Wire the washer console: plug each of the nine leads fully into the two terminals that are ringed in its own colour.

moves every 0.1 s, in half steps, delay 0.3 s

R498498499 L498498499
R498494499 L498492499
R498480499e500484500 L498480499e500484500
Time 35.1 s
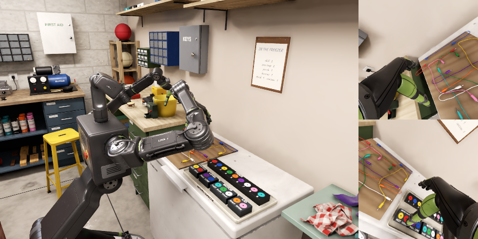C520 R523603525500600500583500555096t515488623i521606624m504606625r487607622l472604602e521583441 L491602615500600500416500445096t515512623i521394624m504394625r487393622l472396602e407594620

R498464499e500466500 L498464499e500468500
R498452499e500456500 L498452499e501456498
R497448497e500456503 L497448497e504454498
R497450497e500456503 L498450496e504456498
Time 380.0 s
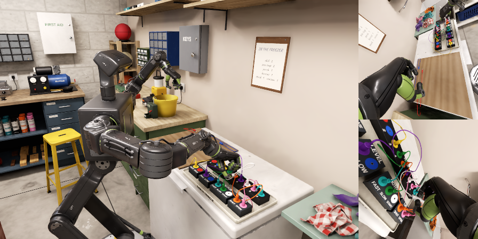C520 R561639457539584461571499570001t518534606i519556608m506545564r490543557l479541552e488581394 L492578602500600500413500549012t517472607i517434608m506456574r490460566l479461560e423582636

R500516494t500506498i501494497r500501499
R498504496
R497500497
Rt501506497
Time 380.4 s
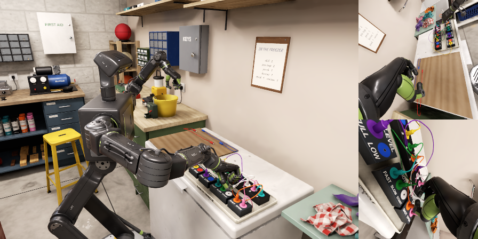C520 R562649454542582461570499572001t518534606i519556608m506545563r490543556l478542551e486587392 L492577602500600500413500549012t517472607i517434608m506456574r490460566l479461560e424582636

Ri502493496
hold
Ri501493496
Rt500507497
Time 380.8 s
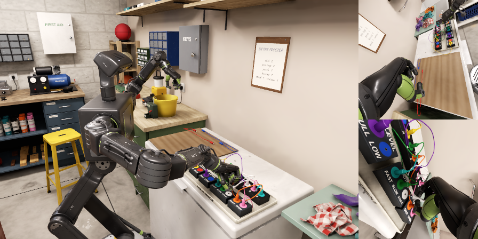C520 R561649454541582461570499572001t518535606i519556609m506545563r490543556l478542551e486588392 L492577602500600500413500549012t517472607i517434608m506456574r490460566l479461560e424582636

hold
R497500500
R493506502
R490510502
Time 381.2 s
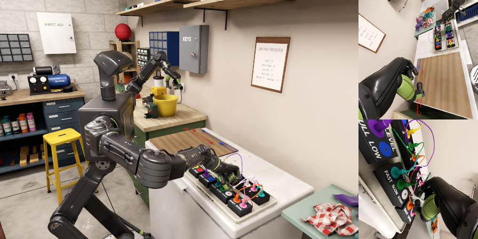C520 R561649454541582460570499572001t518535606i519556608m506545563r490543556l478542551e486588392 L492577602500600500413500549012t517472607i517434608m506456574r490460566l479461560e424582636

R493508499
R498506499
R505508497
R508508497
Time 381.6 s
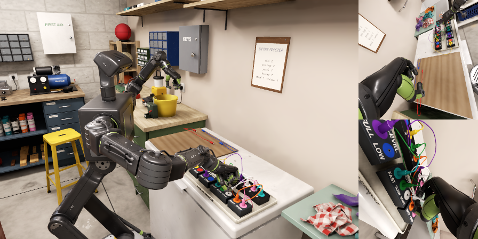C520 R560651454542582460570499572001t517535607i519556609m506545563r490543556l478542551e486589392 L492577602500600500413500549012t517472607i517434608m506456574r490460566l479461560e424582636

R507508498
R503506500
R497500500
R492496503t501505498i501494497
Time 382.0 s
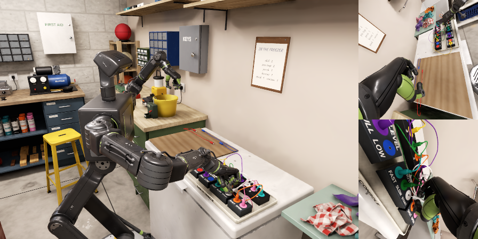C520 R562653454541582460570499572001t517535606i519556609m506545563r490543556l478542551e487590393 L492577602500600500413500549012t517472607i517434608m506456574r490460566l479461560e424582636

R489496506t501504498i501495497
R488498508m500500501r500499501l500499501
R485498508t501505498i501494497
R485500508t501506497l500500501
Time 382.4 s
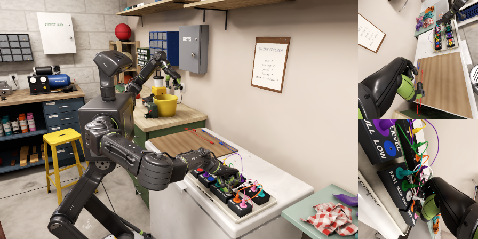C520 R561653455542582461570499572001t517534607i519556609m506545563r490543556l478542551e487590393 L492577602500600500413500549012t517472607i517434608m506456574r490460566l479461560e424582636

R489502506t501507497i501493496r500500499l500501500
R492502503t502508496i502492495m500500499
Rt502509496i502491495
hold
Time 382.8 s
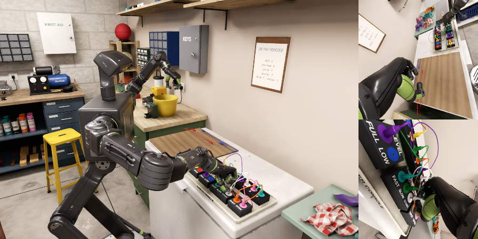C520 R559653456542582461570499572001t517534606i518556609m506545564r490542557l478541552e487590393 L492577602500600500413500549012t517472607i517434608m506456574r490460566l479461560e424582636

R497502497r499501500
hold
hold
hold
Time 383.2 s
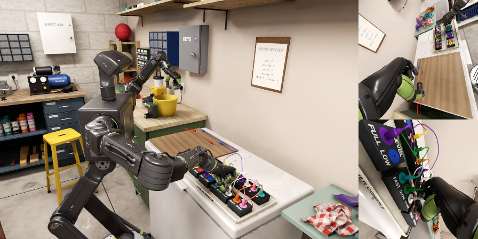C520 R559653457542582461570499572001t517534606i519556609m506545563r490543556l478542551e487591394 L492577602500600500413500549012t517472607i517434608m506456574r490460566l479461560e424582636

R494502498t502512494i502487492
R490504499t502513493i502487491
R491508498i502486491
R494512498t502514493
R494514498l501500499
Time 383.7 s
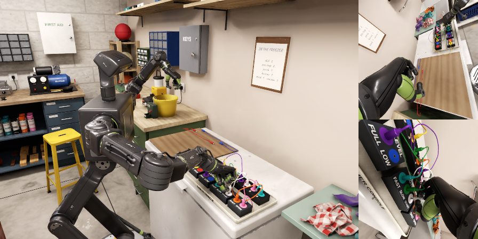C520 R559653457542582461570499572001t517534606i519556609m506545563r489543556l478542551e487591393 L492577602500600500413500549012t517472607i517434608m506456574r490460566l479461560e424582636

R495516496
hold
hold
hold
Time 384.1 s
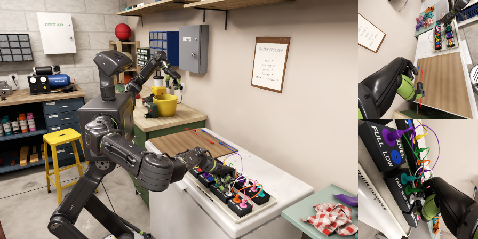C520 R558654457542582461570499572001t516535606i520556609m506545563r489543556l478542551e487592394 L492577602500600500413500549012t517472607i517434608m506456574r490460566l479461560e424582636

hold
R497504497t503513493i501486491
R500498497500500503500t503509495i501490493m500500503r500500502l501499502
R502490494509498511500t502502499i500499497m500500506r501498506l501499503e497478495
R504482493517498520500t501498500i498505498m500499510l501498507e492470488
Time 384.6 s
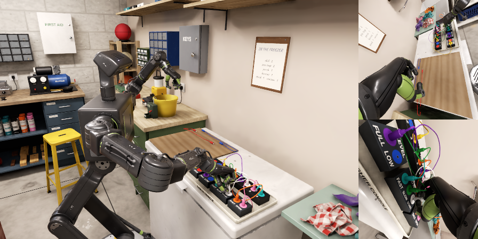C520 R558654457542582461570499572001t516535606i520556609m506545563r489543556l478542551e487592394 L492577602500600500413500549012t517472607i517434608m506456574r490460566l479461560e424582636

R504472490520500523500t501497500i497506499m500499509r500498507l500499504e491470489 Le496498499
R505470491521500521500t500497500i498506500
R507478492515500513500i498502500m500500504r500499503l500500502
R501492496i499500500m500500501r500500502
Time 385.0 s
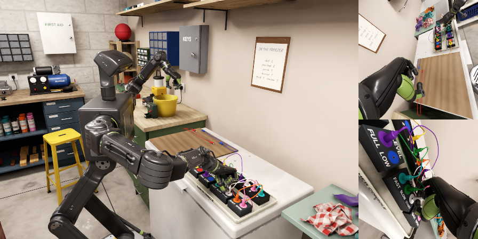C520 R559653457535587466569500572001t518534606i520557607m506544569r490541561l479541554e487588393 L492577602500600500413500549012t517472607i517434608m506456574r490460566l479461560e424582636

Rr500500501
Rm500500499l500500501
Rl500499501
hold
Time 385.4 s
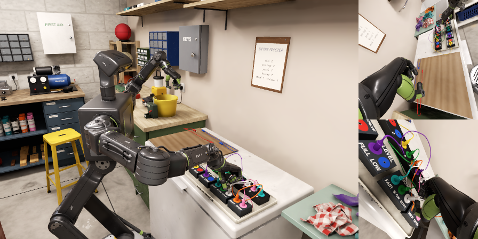C520 R559649456526593476569500572006t518532606i518562608m506543575r490540566l479540558e485585391 L492577602500600500413500549012t517472607i517434608m506456574r490460566l479461560e423582636

Rt500505500i501495500
hold
R497498500i501495500
R497500500i500495500
Rt500501500i500495500
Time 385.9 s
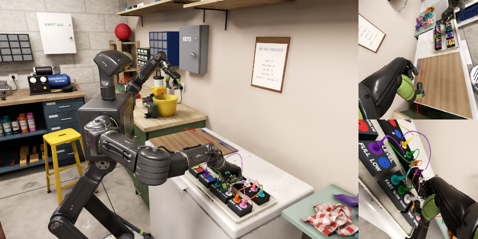C520 R559649456526593476569500572005t518532606i518561608m506543574r490540566l478539559e485585391 L492577602500600500413500549012t517472607i517434608m506456574r490460566l479461560e423582636

R498502499t500496500i500495500
R497508497i501495499
R497518497i501495499
R497524497i501495498
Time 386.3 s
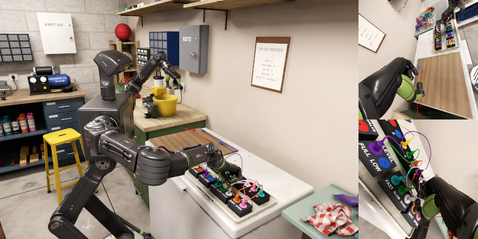C520 R559649457526593476569500572000t517536606i519555608m506543574r490540566l478539559e486585391 L492577602500600500413500549012t517472607i517434608m506456574r490460566l479461560e423582636

R495530496t500503499i500497498
R497536495t501504499i501496498m500500498r500500498l501500499
R498540493r500500497l501500498
R499538492t501503500m500500497
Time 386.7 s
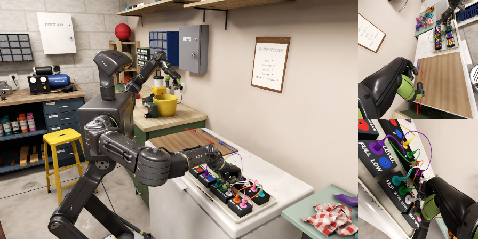C520 R559651457527593476569499573000t517532606i519552608m506543574r490540566l478539559e486586392 L492577602500600500413500549012t517472607i517434608m506456574r490460566l479461560e423582636

R499542492498500506500i500495499l500501498
R499544492496500510500
R499546492495500509500
R499546489493502508500
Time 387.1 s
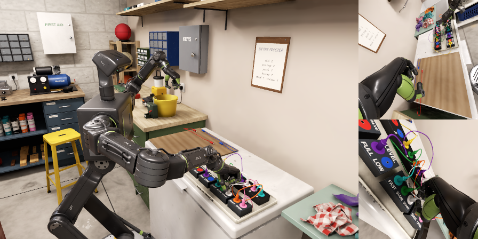C520 R559652457528593477569498573000t517535605i520554607m506543572r490540564l479539558e486587392 L491577602500600500413500549012t517472607i517434608m506456574r490460566l479461560e423582636

hold
hold
R499546489498500506500
hold
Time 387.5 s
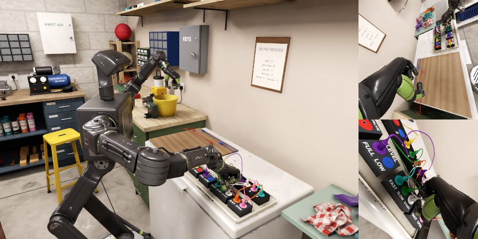C520 R558652457525594475569501573000t515535604i519555606m506543571r490540563l479540556e487587393 L491577602500600500413500549012t517472607i517434608m506456574r490460566l479461560e424582636

hold
hold
hold
hold
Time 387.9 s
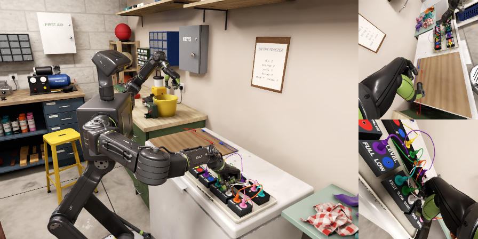C520 R558653457524594475569502573000t515535604i519555606m506543571r490540563l479540556e487587393 L491577602500600500413500549012t517472607i517434608m506456574r490460566l479461560e424582636

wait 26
R501522490m500500499r500501499 L515520510497492503500
R501500490t502500501i500497501m500501500 L524542524495484503500
R501488490t502497501i499504501m500500502r500500502l500500502 L531562537490476502500
R498478493t502494502i499510501r500500502 L529574546489472504500
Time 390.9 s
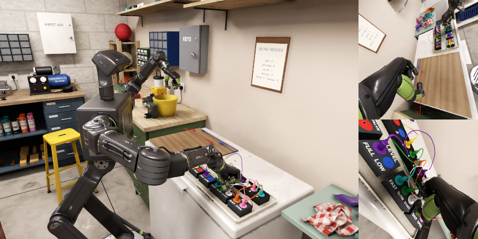C520 R558653457524594475569502573000t515535604i519555606m506543571r490540563l479540556e487587393 L491577602500600500413500549012t517472607i517434608m506456574r490460566l479461560e424582636

R486466507t501494502i499511500m500500502r500500502 L528580550489470504500
R475456523t500496500m500500502r500500502l500500501 L528580553487468502500
R470436529502502501500e502466504 L530582555486466501500
R466418524503504503500r500499501 L531584553487468500500e489504498
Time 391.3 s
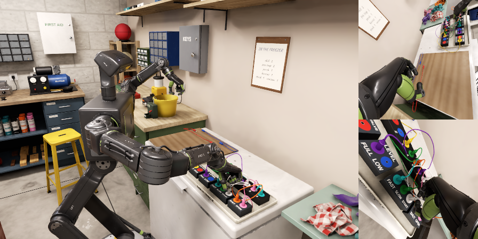C520 R559650457522594474569504573004t517532606i518558608m507543572r490541564l478540558e487585392 L498590610497600493406500534012t517472607i517434608m506456574r490460566l479461560e413581634

R460412500505506504500l501499501 L532584552489468501500e500502500
R454418474508508507500 L532582552487468500500e504500501
R445430450508508507500 L531582550489468498500
R440440438509508505500 L532580549489468498500
